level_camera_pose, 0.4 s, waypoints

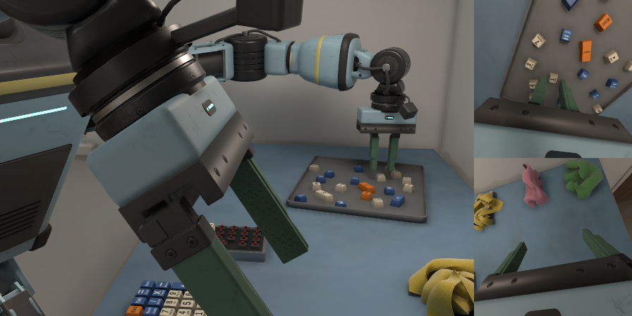R 26 153 261, 56 83 -9, -15 0 -99, 110. L 309 324 1048, 0 100 0, -100 0 2, 25. Base. Camera 363, 0 28 96, 100 -1 0
R506538315556583491485500401110 L577581512500600500400500502025 B500500500

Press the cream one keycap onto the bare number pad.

L577586512
